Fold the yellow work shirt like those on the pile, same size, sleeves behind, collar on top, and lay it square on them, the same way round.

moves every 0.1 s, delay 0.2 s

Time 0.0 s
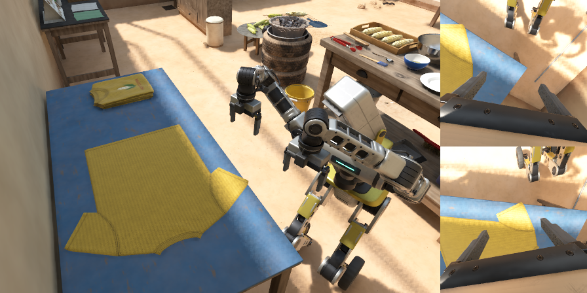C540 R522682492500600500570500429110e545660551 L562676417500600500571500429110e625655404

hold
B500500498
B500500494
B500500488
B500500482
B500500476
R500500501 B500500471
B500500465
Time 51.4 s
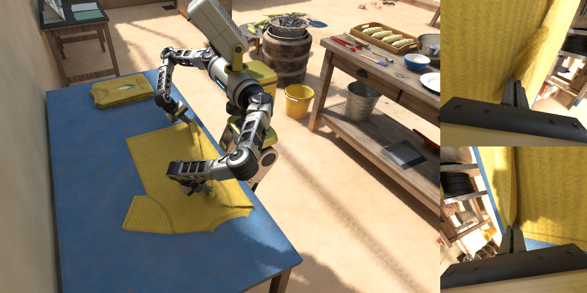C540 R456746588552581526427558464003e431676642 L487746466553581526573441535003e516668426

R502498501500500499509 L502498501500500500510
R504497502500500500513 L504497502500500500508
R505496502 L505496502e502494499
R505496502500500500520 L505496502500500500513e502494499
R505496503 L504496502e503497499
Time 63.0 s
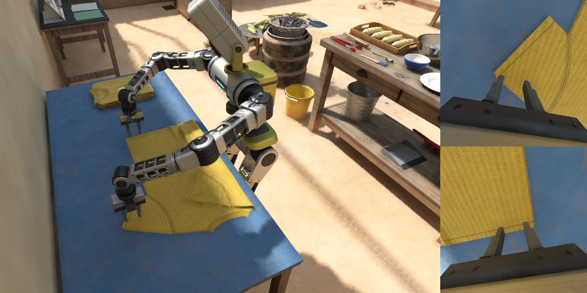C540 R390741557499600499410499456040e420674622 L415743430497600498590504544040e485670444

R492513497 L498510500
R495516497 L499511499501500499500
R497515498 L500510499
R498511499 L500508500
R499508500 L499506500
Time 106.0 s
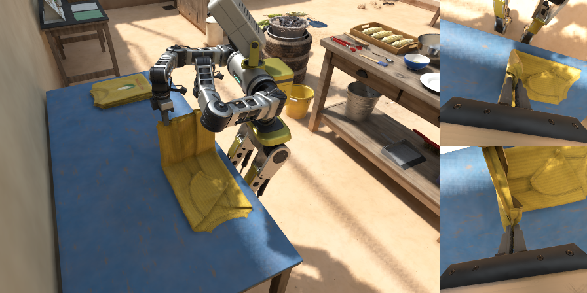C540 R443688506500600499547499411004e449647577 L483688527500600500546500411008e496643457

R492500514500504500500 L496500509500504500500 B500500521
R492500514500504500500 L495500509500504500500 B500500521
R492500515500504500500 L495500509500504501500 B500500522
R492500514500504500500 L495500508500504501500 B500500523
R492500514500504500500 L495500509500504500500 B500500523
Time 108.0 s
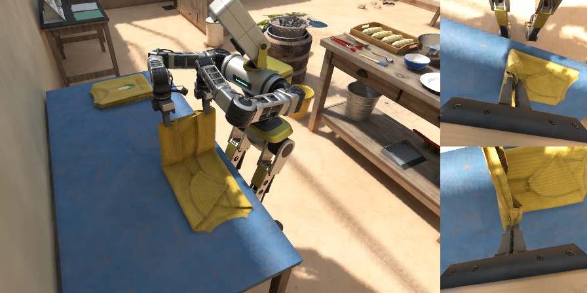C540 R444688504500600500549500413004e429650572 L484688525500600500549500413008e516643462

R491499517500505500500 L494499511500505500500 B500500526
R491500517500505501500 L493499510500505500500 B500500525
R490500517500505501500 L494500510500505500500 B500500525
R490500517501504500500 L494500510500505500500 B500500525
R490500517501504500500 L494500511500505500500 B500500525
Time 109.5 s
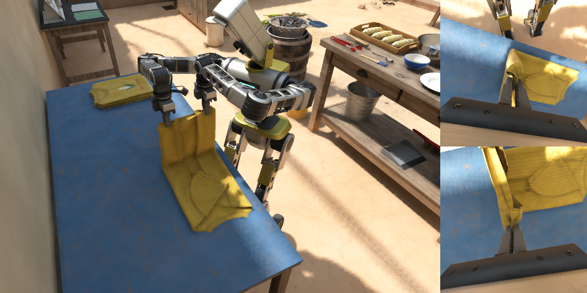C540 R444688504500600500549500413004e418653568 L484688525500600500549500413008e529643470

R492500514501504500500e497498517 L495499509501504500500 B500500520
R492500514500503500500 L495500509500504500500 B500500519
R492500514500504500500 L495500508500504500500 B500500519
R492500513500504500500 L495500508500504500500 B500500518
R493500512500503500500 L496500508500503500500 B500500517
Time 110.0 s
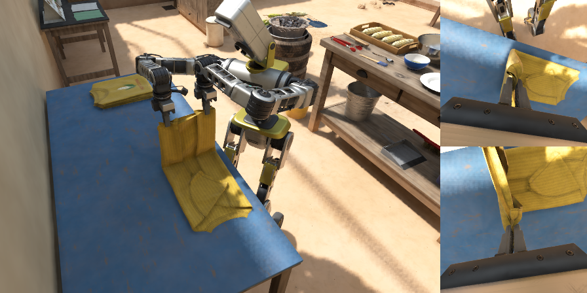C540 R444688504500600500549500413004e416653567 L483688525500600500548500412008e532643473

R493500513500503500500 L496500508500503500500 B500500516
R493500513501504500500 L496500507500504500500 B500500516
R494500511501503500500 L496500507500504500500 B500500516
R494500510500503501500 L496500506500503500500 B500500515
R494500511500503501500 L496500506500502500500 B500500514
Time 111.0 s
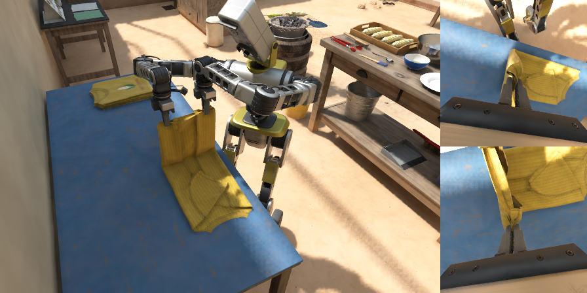C540 R444688505500600500547500412004e413654566 L483688526500600500547500412008e536643478

R496500507500502500500 L498500504500502500500 B500500509
R496500506500502500500 L498500504500502500500 B500500508
R496500506 L498500503500502500500 B500500507
R497500506500501500500 L498500503 B500500506
R497500505500501500500 L498500503500501500500 B500500505
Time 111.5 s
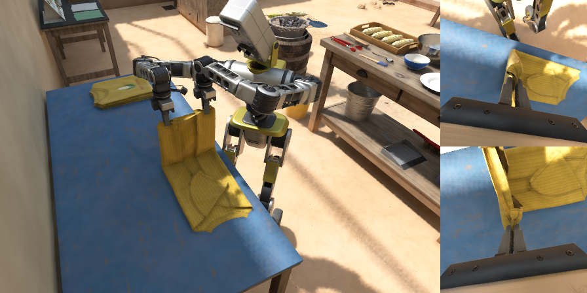C540 R444688505500600500547500412004e413655567 L483688526500600500547500412008e537643480

R498500504500502500500 L498500503 B500500504
R498500504 L499500502500501500500 B500500503
R498500503 L499500502
R499500502 L499500502500501500500 B500500501
R499500502
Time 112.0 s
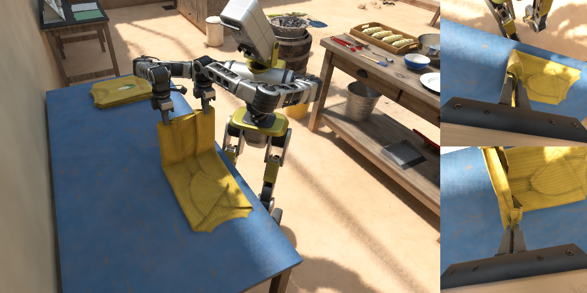C540 R443688506500600499546499411004e413656568 L483688527500600500547500412008e538643481

R499500501501501500500
L500499500
R500500501 L500499500500501500500
hold
hold
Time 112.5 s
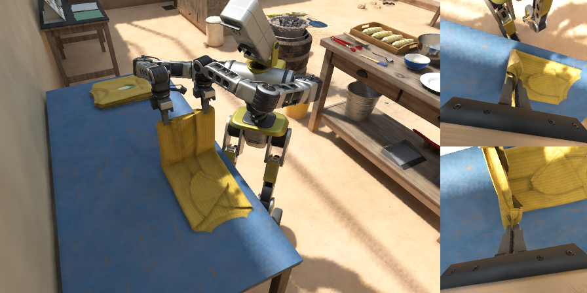C540 R443688507500600500546500411004e413656568 L482688527500600500546500411008e537643482

hold
hold
R501498499 L501498499
R501496497 L502496497e504491499
R502493495 L502493495e506487499
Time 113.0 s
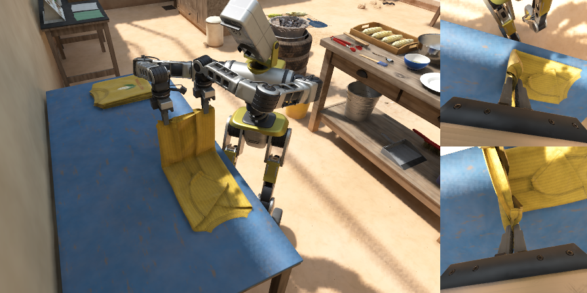C540 R443688507500600500546500411004e413656568 L482688527500600500545500411008e537643482

R503491494 L503491494e507486499
R504490492 L504490492e510485497
R505490491500501500500 L505490490e512483497
R505491489 L506491488500501500500
R506492488 L507492487
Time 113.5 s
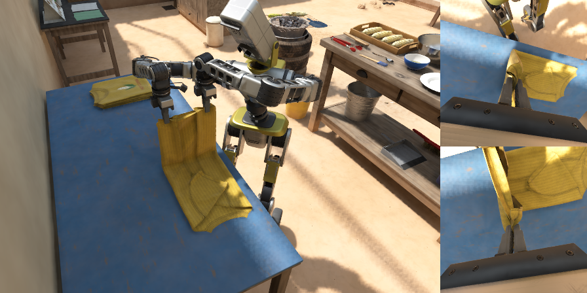C540 R444683504500600500546500411004e413654564 L484683524500600500545500411008e541636481

R507494486e503492486 L507494486
R507497486e504489487 L507497486
R507500485 L508500485
R508503485 L508503484
R508506484 L508506483
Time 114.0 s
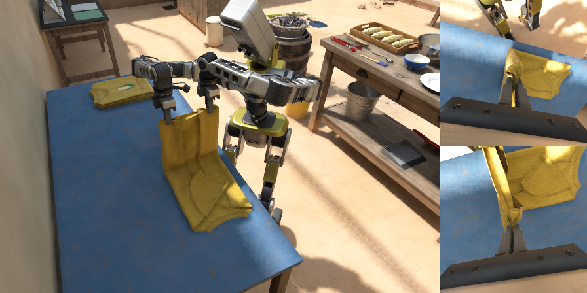C540 R448680497500600500545500411004e414650557 L488680517500600500545500410008e547634477

R508508483 L508508483
R509509482 L509509483
R509509483 L509509483
R508510484 L508509484
R507510485 L507509485
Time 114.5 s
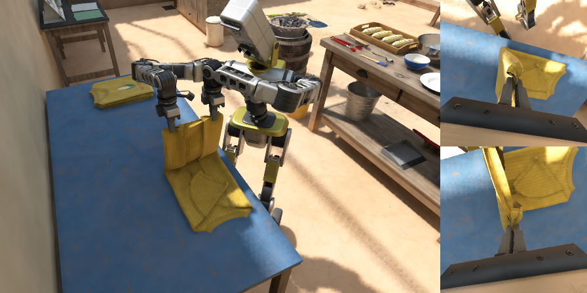C540 R452684488500600500545500411004e417650548 L492684508500600500545500411008e553636471

R507509485 L507510486
R507509486 L507510486
R507510486 L507510486
R507510486 L507510486
R507510486 L507510485
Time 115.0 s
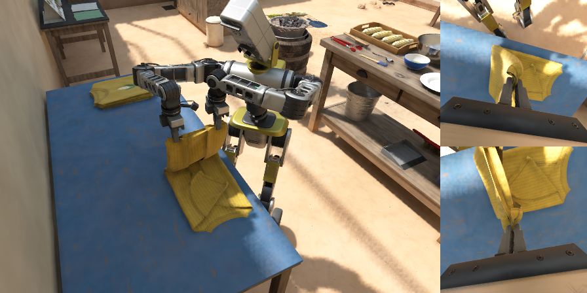C540 R456689480500600500545500411004e419651540 L496689500500600500545500411008e559640466

R507511486 L507510486
R507511486 L507511486
R507511487 L507511486
R507512487 L507512487
R507512487 L507512487
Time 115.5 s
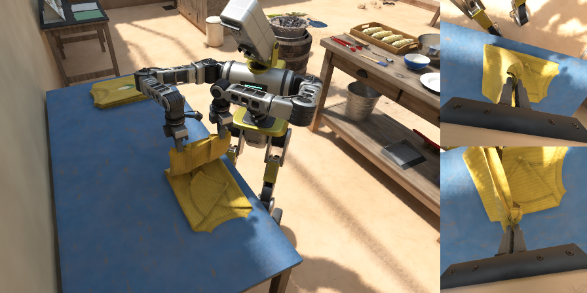C540 R460695472500600500545500411004e423653533 L500695492500600500545500411008e565644463

R506512487 L507512487
R506512487 L506512487
R506513487 L506513487
R506513487 L506513487
R506514487 L506513488
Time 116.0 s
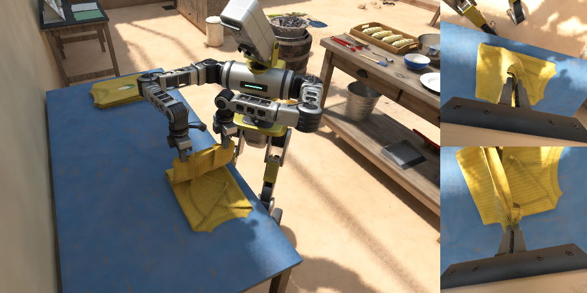C540 R463701466500600500545500411004e426656527 L503701485500600500545500411008e570648460

R507514488 L506514488
R506514488 L506515488
R505514488 L506515488e510506497
R506515489 L506515489e508503498
R506515489 L506515488e507507498
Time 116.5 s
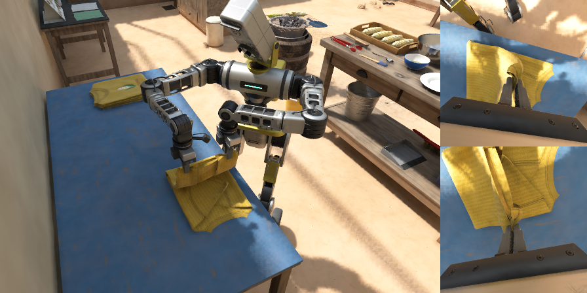C540 R467709458500600500545500411004e431659521 L507709478500600500545500411008e575652458

R505516489 L505515489e507508498
R505516489 L505516489
R505516490 L505516489
R505516490 L505516490
R504516491 L505516491
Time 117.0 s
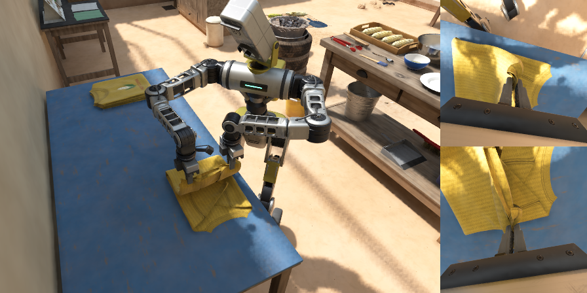C540 R469718452500600500545500411004e435662516 L510718472500600500545500411008e579656457

R504515492 L504515492
R504513493 L503513493
R503511494 L503510494
R502508496 L502507496
R502506497 L501506497
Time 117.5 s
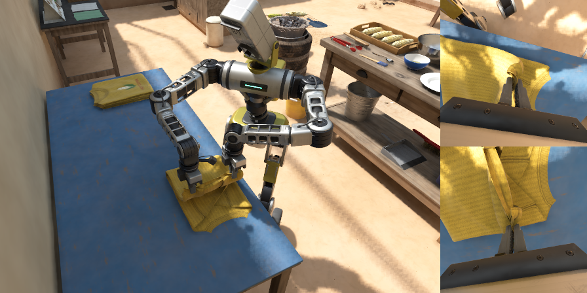C540 R472726448500600500545500411004e440666513 L512726468500600500545500410008e582660456

hold
hold
hold
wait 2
R500502499 L501502499
R501504497 L502504497
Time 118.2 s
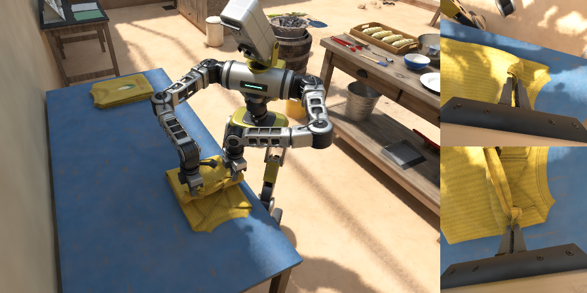C540 R472728446500600500545500411004e441668511 L512728466500600500545500411008e583662456

R503507494 L504507494
R505508492 L504508492
R505510491 L505509490
R505510490 L505510490
R505510490 L505511490
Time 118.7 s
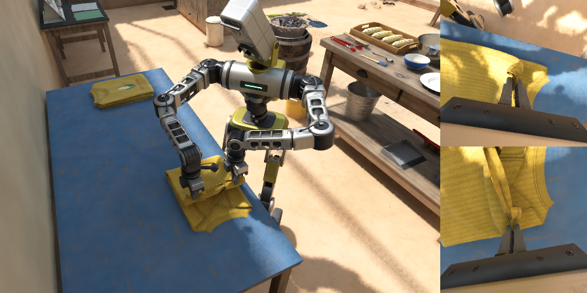C540 R473730444500600500545500411004e444669510 L513730464500600500545500410008e584663456

R505510490 L505511490
R505511490 L505511490
R505511490 L505510490
R505510490 L505510490
R505510490 L505510490
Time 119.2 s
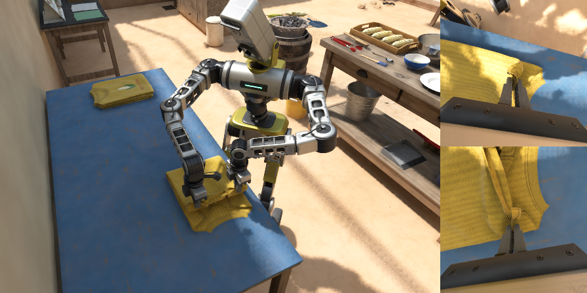C540 R476736439500600500545500411004e451672506 L516736459500600500545500411008e586666456

R505510490 L505510490
R504509491 L504509491
R503507493 L503507493
R502505496 L502505496
R501503498 L502503498
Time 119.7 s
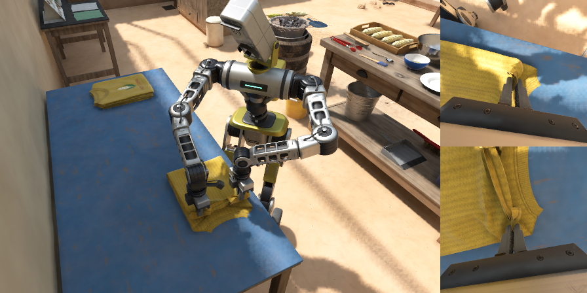C540 R479742433500600500545500411004e459675502 L519742453500600500545500411008e588668456

hold
hold
hold
R500499501499501500514 L499499500499500500508
R500499501498500500528 L499499500498500499524
R499499500498500499500 L499499501498500499500
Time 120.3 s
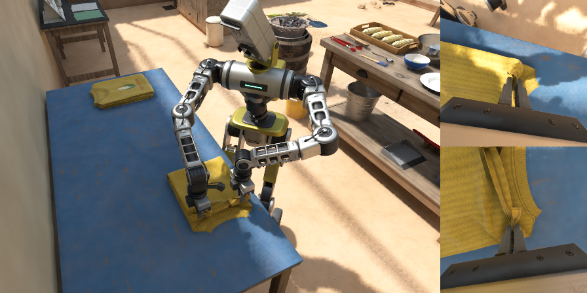C540 R479743432500600500545500411004e462675501 L519743452500600500545500411008e589669456

R499499500498500499516 L500499501498500499516
R500498501498500499500 L500498501498500499500
R501498501498500499516 L500498501498500499516
R500499501498500499500 L499499501498500499500
R499499501498500499516 L499499500498500499516
